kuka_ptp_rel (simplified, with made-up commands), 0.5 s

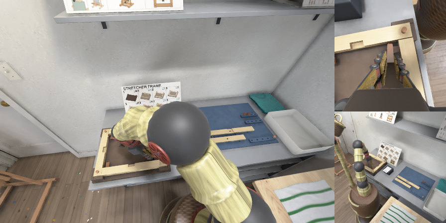R joints -50 12 27 101 -17 58 152, 367 293 871, 0 -38 -92, -100 1 -1, 19. Torso joints 126. Base. Camera 53 196 1615, 66 -1 -75, -1 -100 0

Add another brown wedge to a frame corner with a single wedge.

PTP_REL {A1 0.82, A2 -1.07, A3 0.47, A4 1.33, A5 -0.47, A6 -0.86, A7 -0.32}
GRIP(0.0)
